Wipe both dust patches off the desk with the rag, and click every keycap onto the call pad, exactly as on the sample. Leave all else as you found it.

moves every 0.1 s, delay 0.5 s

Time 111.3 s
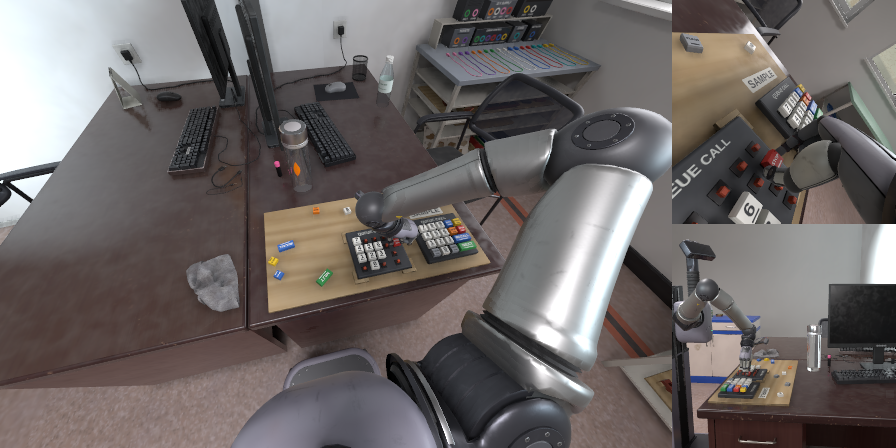C555 R537631331500600500598500521008t512524605i513552605m506537554r492536548e565538302

R499494499t500493500i499508500m500500502r500499502
R499488499500499501500t500493500i499508500m500499505r500499504
R500481499499500503500i500506500m500500505r500499505
R494479505499499504500m499500505r500499504
R485484515499498505500r500499503
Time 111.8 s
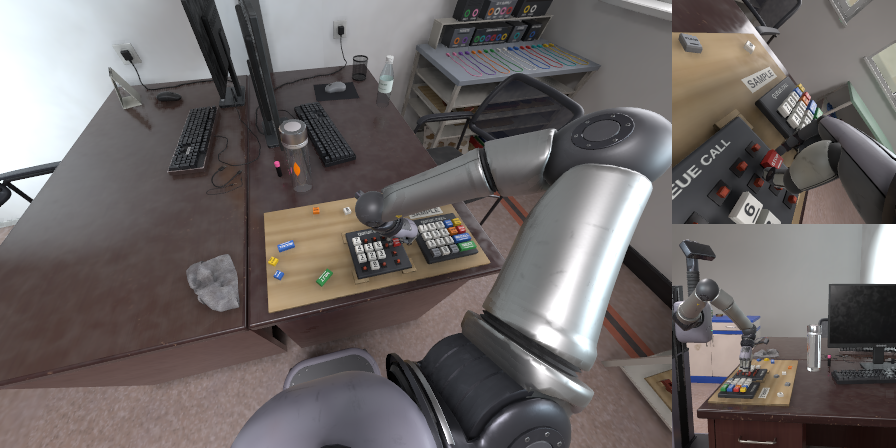C555 R537631331500600500598500521012t512521605i513555605m506537554r492536548e565538302

R469491531499496506500m500500502
R453497548498493506500t501500500r500500501
R440503561498491506500m500500501r500500501
R433511567498490506500
R435520563498490507500
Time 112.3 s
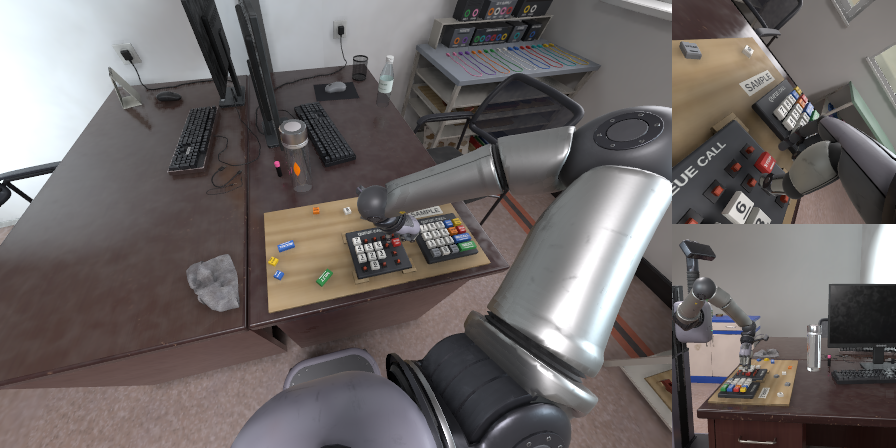C555 R536626331497600499598503522023t512514605i513564605m505537561r492534554e567536299

R444528554498491507500
R460527538499494506500
R476519522
hold
R496502503501499501500
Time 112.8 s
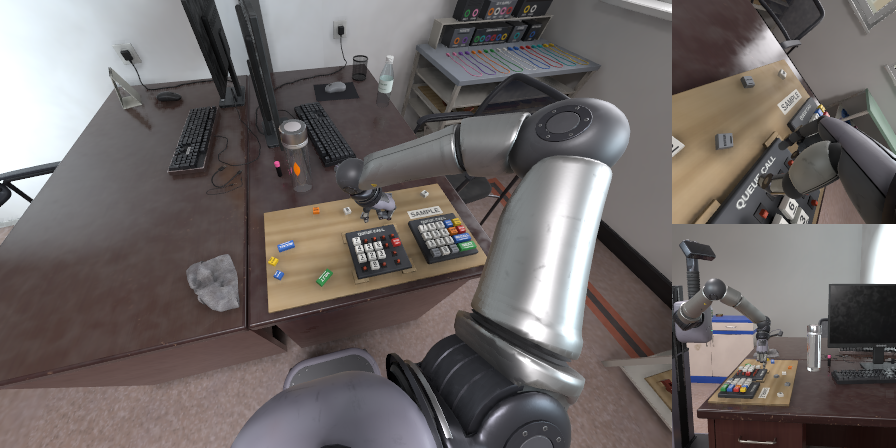C555 R520625348491599496595510529023t513514605i513564605m505537562r492534555e554539307

R499500500
hold
hold
R500506499t500505500i500495500
R501512499500499500500
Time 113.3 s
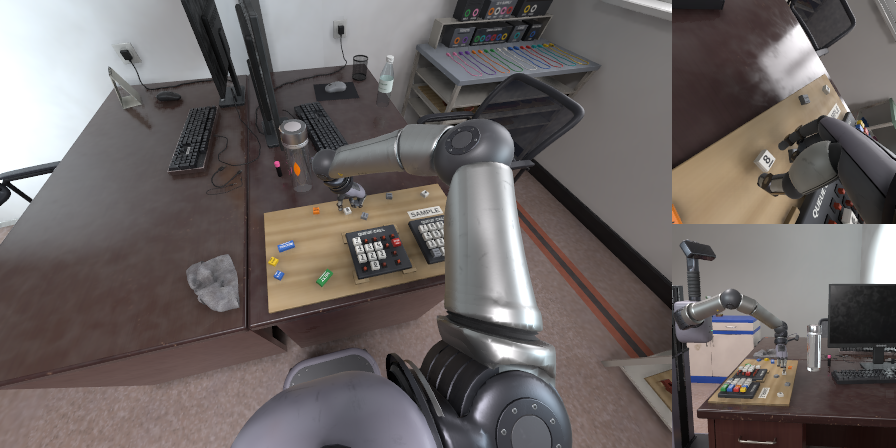C555 R505634363484599493592517536023t513514605i513564605m505537562r492534555e541549315

R501513499t500505500i500495500
R501509500t500505500i500494500
Rt500505500i500494500
Rt500505500i500494500
Rt499505500i500494500
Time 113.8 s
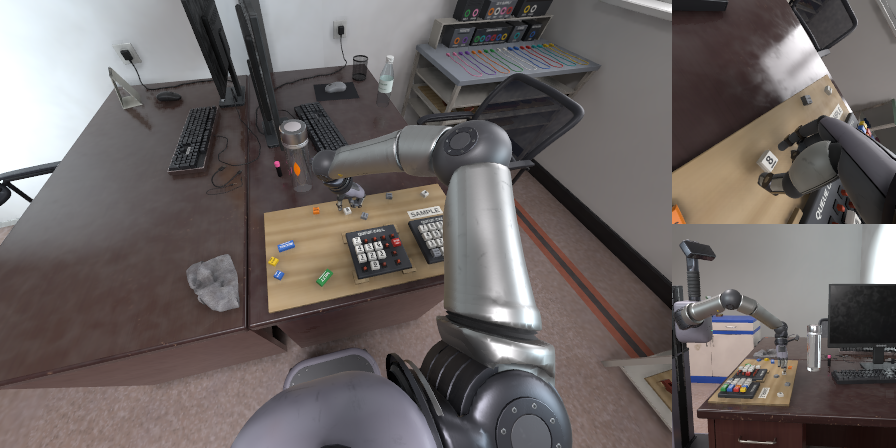C555 R505635363484599493591517537019t513517605i513561606m505537562r492534555e540550315

Rt500505500i501494500
Rt500502499i500496499
R498500498t501507498i501493498m500500498r500500498
R498489499t501508497i501492497m500500497
R499476497t501510498i501492498r500500497
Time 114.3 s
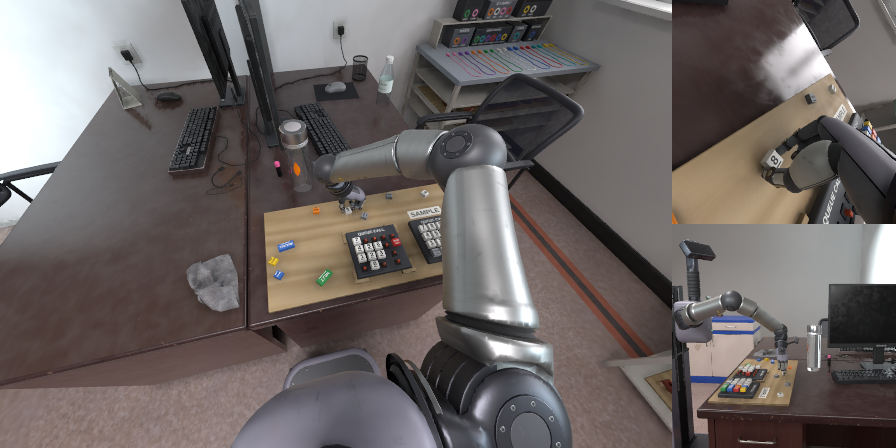C555 R505637363484599494591517538009t513523605i513554606m505537562r492534555e540551316

R503464489500502500500t501509498m500500497
R507461478500503500500r500500498
R514470461500506500500m500500497r500500498
R518482448500508500500
R522492439500510500500m500500497r500500498
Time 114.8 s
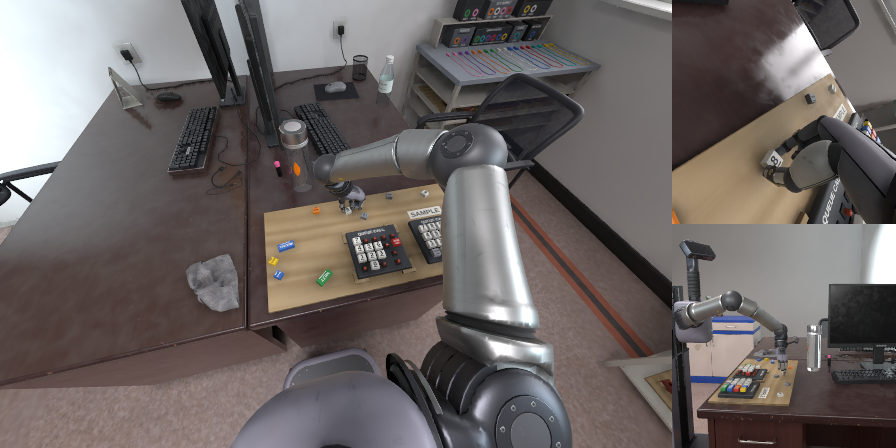C555 R505635363484599493591517538007t513524604i513552606m505537560r492534553e541550315

R523498436500510500500
R521502443500509500500
R517506453499507500500i502491497r500501499
R510506470
hold
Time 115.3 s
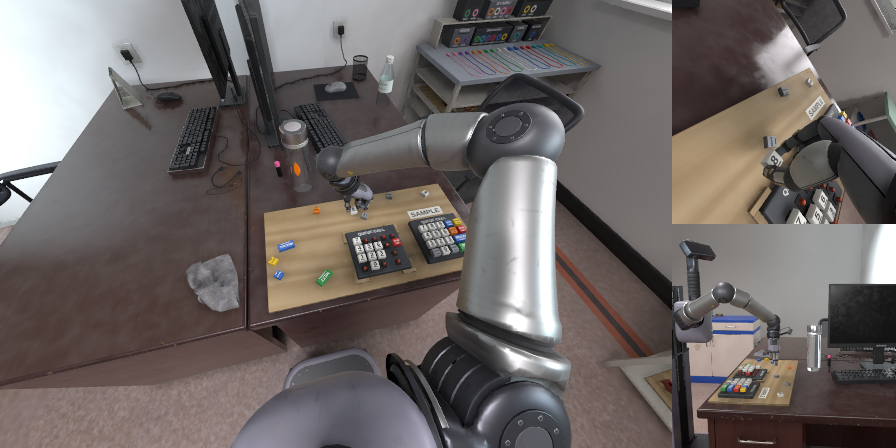C555 R510625350483598495594517531007t513525605i513553606m505537556r492534550e550540309

hold
hold
hold
R502504499499503507500
R504508499498504513500
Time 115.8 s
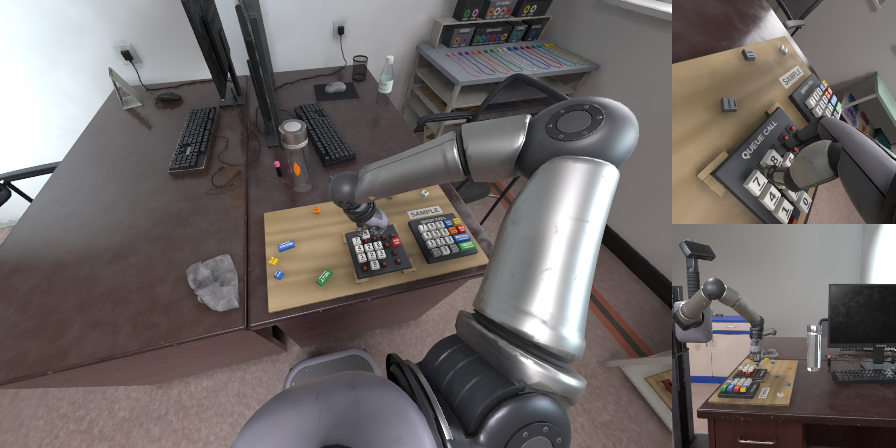C555 R517626333483598496596518523007t513525605i514552606m505537555r492535549e558537305

R505511499497504513500
R503510499
R501508499
R499504499500501501500
hold
hold
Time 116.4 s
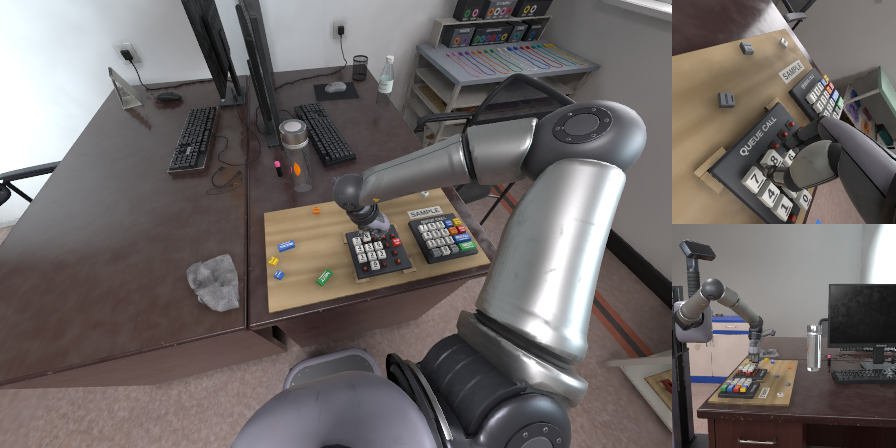C555 R517628333475597495595525520007t513525605i514552606m505537555r492535549e564540303

hold
Rt501506498i500494498r500501499
R499499499500501500500t500502500i500498500r500501500
Rt500499500i500501500r500499500
R499499499500500500500t500498500i501502500r500499501
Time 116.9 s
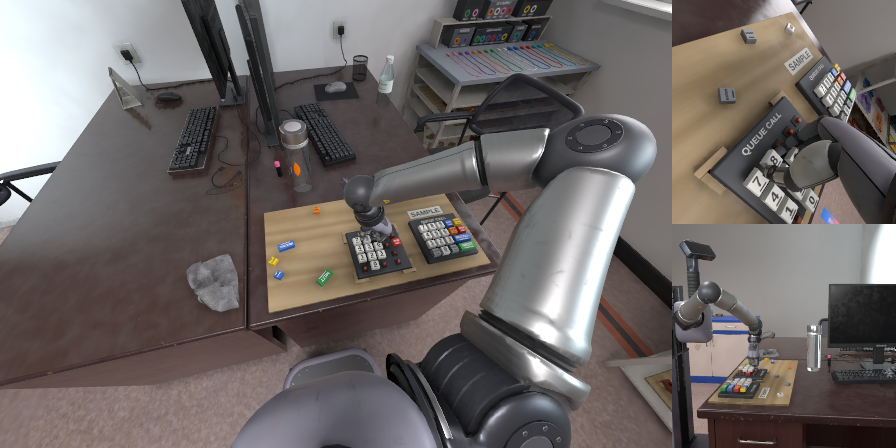C555 R518630333470595494594530518007t513525605i514552605m505537555r492535549e565541303

R499496499t500497500i500503500
R499492499t500496500i500503500
R500485500t499496500
R501480500t499496500
R501482500t499500500i499501500m500500503r500500503
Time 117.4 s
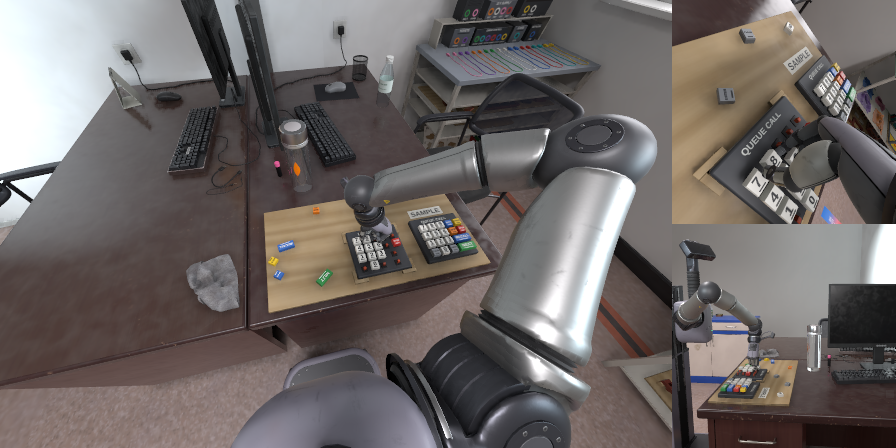C555 R518630333470595495594530517008t513524605i513553606m505537555r492535549e565541303

Rm500500505r500499504
Rt500502500m500500503r500499504
Rm500500502r500500503
Rm500500502r500500502
hold
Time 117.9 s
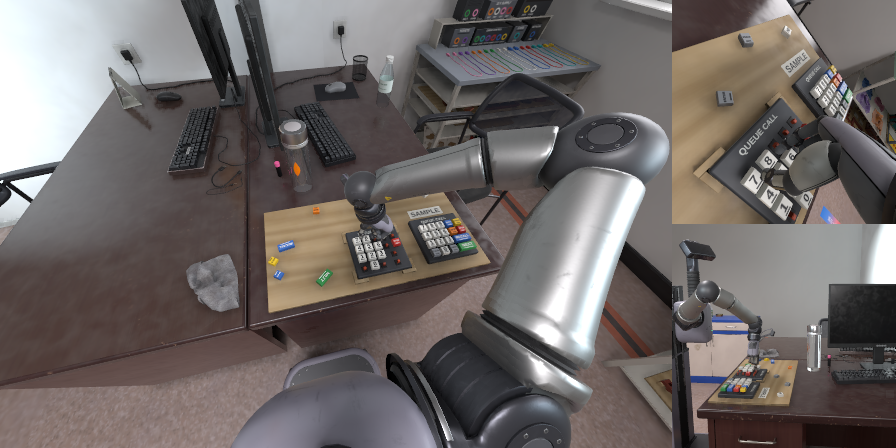C555 R518626333470595494594530517014t513519605i514556606m505537555r492535549e566539301

R500499501500500499500t500497500i500503500m500500502r500500501
R504499510501502494500t500493500i500507500m500500502
R509499523502504489500
R517499541502507485500m500500501
R524499557502509483500m500500501
R529499567502511482500
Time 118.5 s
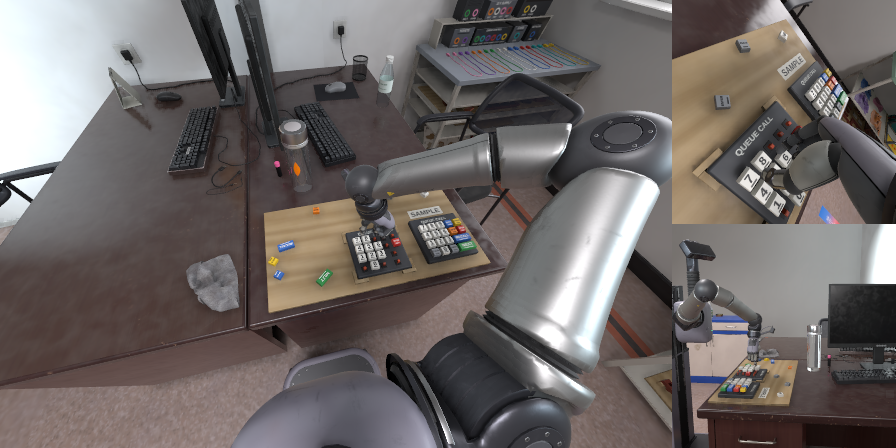C555 R518624333470595494594530517013t513521605i513557606m505537560r492534555e567539301

R532501572502512482500
R532507573501513482500
R532515572501513482500
R527523563500511482500
R521528550500508482500
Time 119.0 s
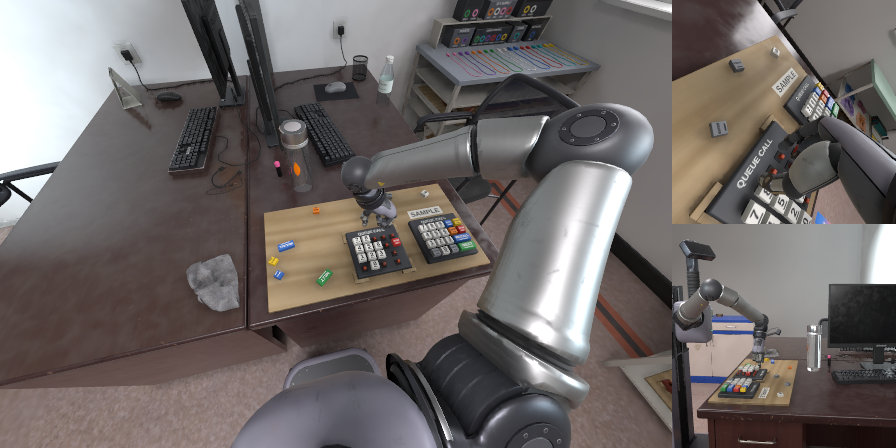C555 R524624346485599498598515511023t513515605i513564606m505537562r492534555e558539306

R512522531500505487500
R506514516501502492500
hold
hold
hold
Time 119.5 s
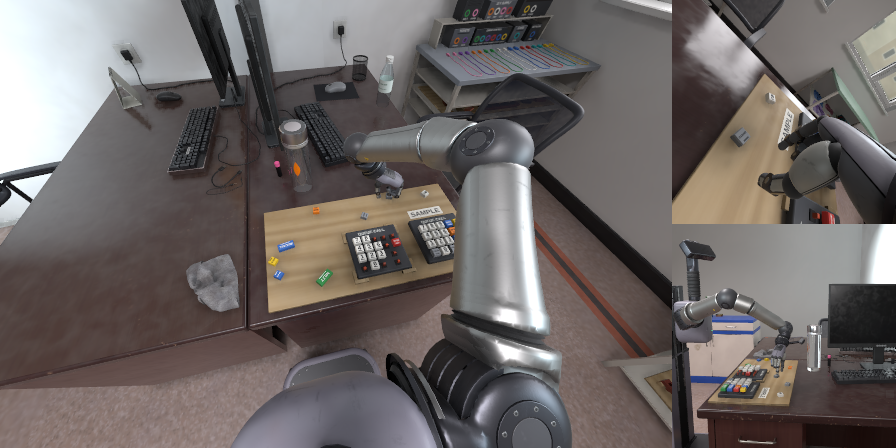C555 R536628371506600499600494496023t513515605i513564606m505537562r492534555e544550315

hold
R498505499t500505500i500495500
R498511498500499500500t500506500i500494500
R498512498i500494500
Rt500505500i500493500
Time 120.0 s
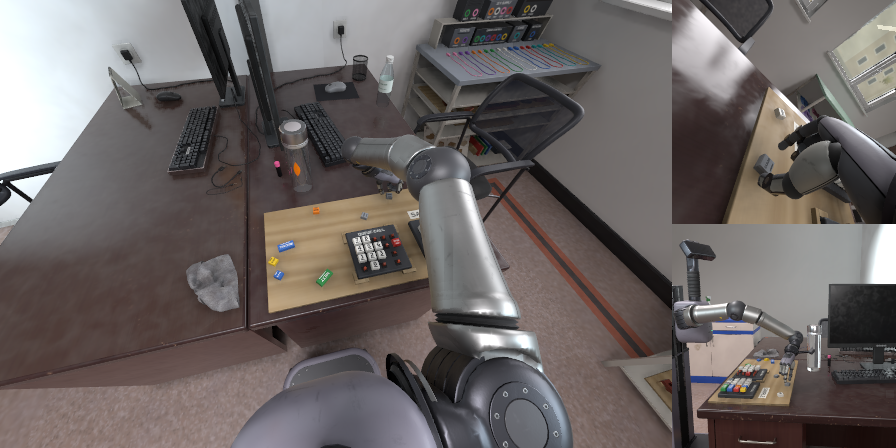C555 R539634379517599498598483492023t513515605i513564606m505537562r492534555e535562318

Rt500505500i500493500
R499501499i500493500
Rt500505500i501493500
Rt500502499i501496499
R500501499t500506498i501493497m500500498r500500499
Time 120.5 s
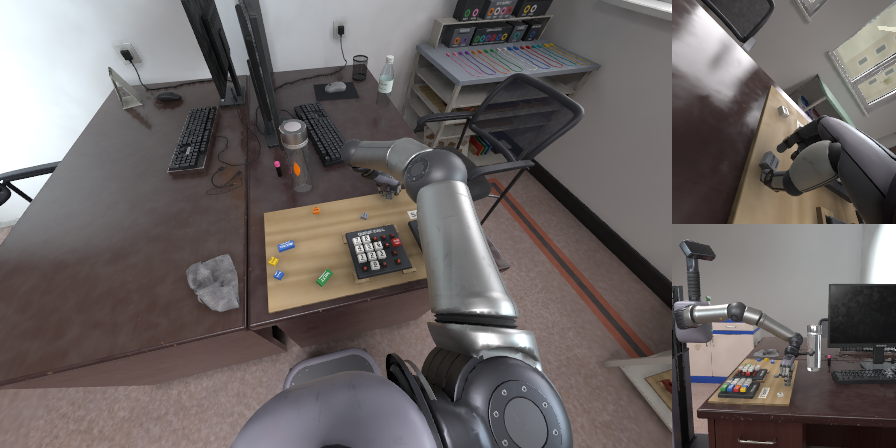C555 R539637379517598498598483492014t513520605i513558606m505537562r492534555e535564318

R500499499t501508498i501492497m500500497r500500497
R500488499
R499476497m500500497
R495464486500498500500i501492498r500500498
R489461471500496500500
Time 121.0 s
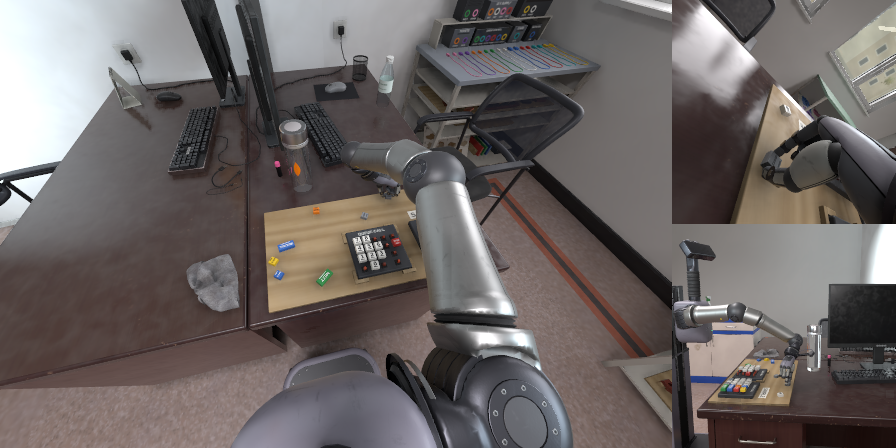C555 R539637379517599499598483492008t513523605i513552606m505537562r492534555e535564319

R481470450500493500500m500500497r500500498
R474482432500491500500
R470492420500490500500r500501498
R468497414500490500500m500500498
R467498412500489500500
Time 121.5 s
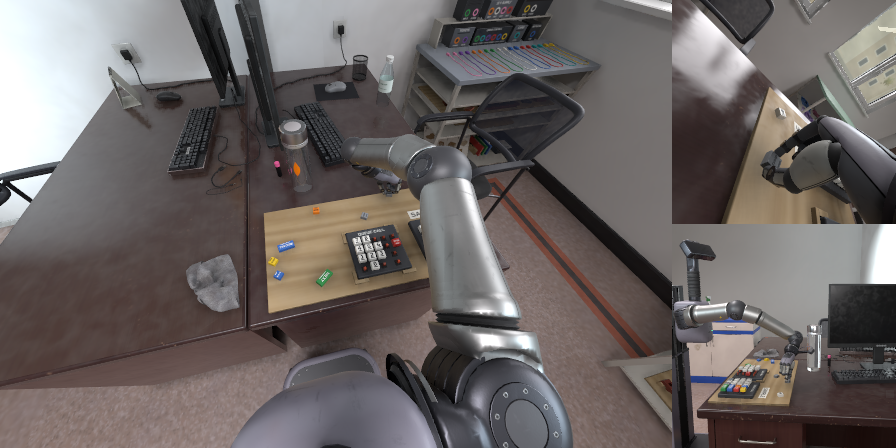C555 R539631377517599499598483493008t513523605i513551606m505537558r492534552e537556317

R467499411499489499500
R467499411499489499500
R469500413499490499500
R473503424499491500500
R479506439499493500500
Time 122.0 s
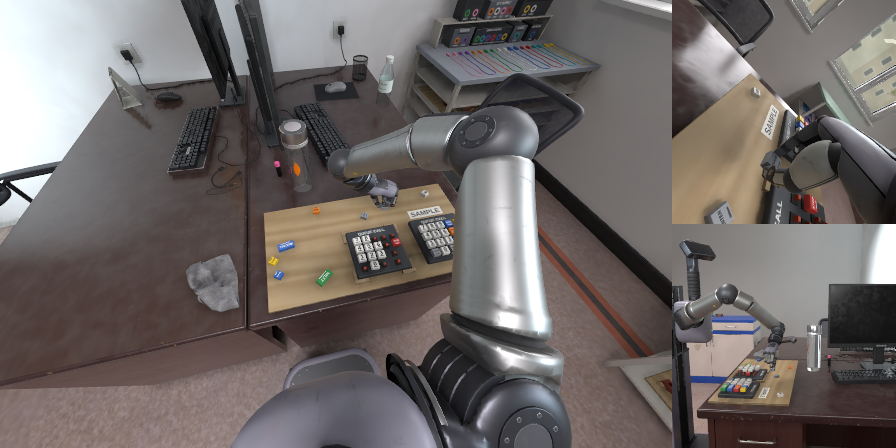C555 R529625351517599501598483505008t513523605i513551606m506537555r492535549e544540310

R486506461499495500500
R492505479
R496502491
hold
hold
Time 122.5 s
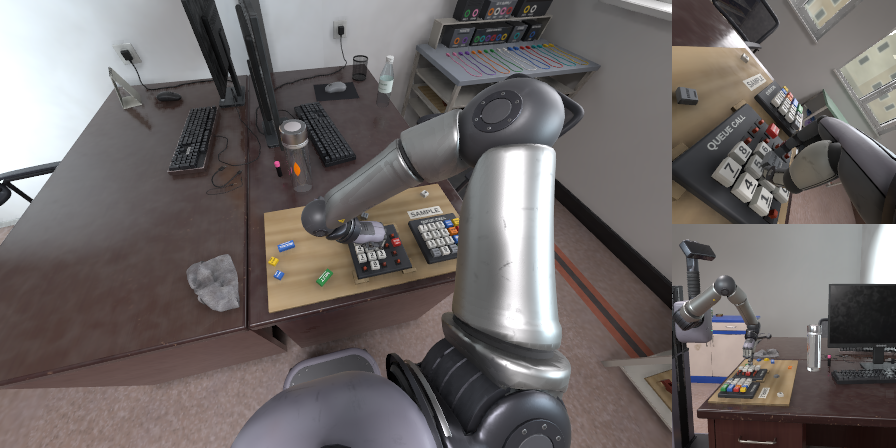C555 R517625320517598504597482519008t513523605i513551606m506537554r492535549e537534307

hold
R499504499501501496500
R498507500502502493500
R498510500
R498510500501501495500
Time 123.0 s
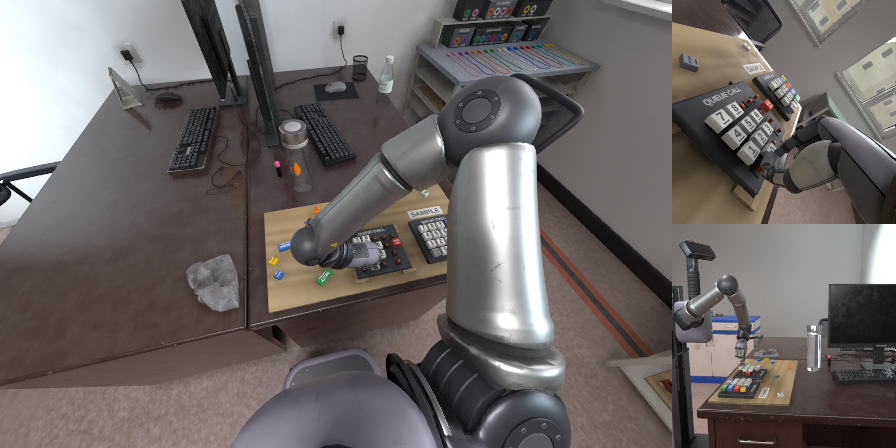C555 R515627312517598504596482522008t513523605i513551606m506537554r492535549e534534308

hold
hold
hold
hold
hold
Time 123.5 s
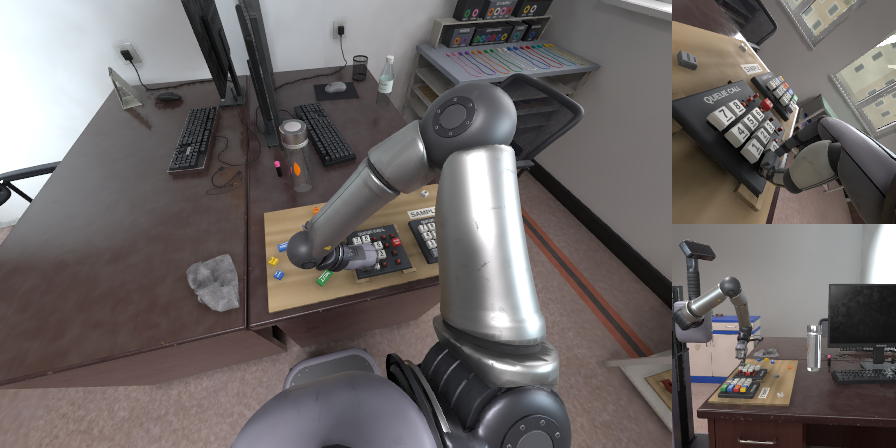C555 R514629312523597505595477521008t513523605i513551606m506537554r492535549e530536309

Rt500504499i500496499
R499500499501501500500t500499500i500499500
Rt500498500i500501500
R500499499500500500500t500497500i500503500
R500496499t500496500i499504500
R500492499t500498500
